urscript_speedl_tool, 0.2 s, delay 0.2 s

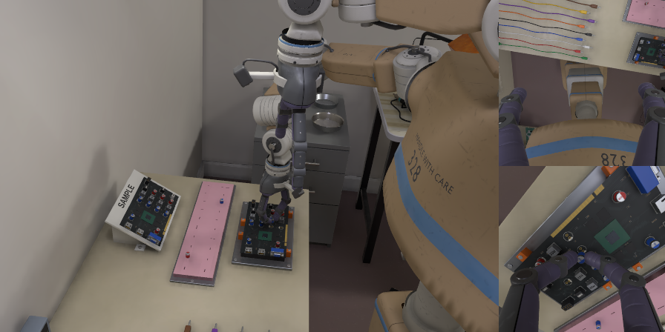R 104 795 1000, 0 100 0, -78 0 -63, 6, tips 0 -12 145, 0 10 146. L 80 378 630, 0 100 0, -11 0 99, 126, tips 0 75 146, 0 -74 147. Base. Camera 848, 3 54 84, 100 -6 0

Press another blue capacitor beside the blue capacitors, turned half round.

speedl(in_tool([0.000, 0.000, 0.007, 0.00, 0.00, 0.00]), a=5) # right
rq_move(255) # right
set_thumb([0.000, 0.000, 0.000]) # right
set_index([0.000, 0.000, 0.000]) # right
speedl(in_tool([0.000, 0.000, 0.000, 0.00, 0.00, 0.00]), a=5) # left
rq_move(0) # left
set_thumb([0.000, 0.000, 0.000]) # left
set_index([0.000, 0.000, 0.000]) # left
set_base([0.000, 0.000, 0.00])
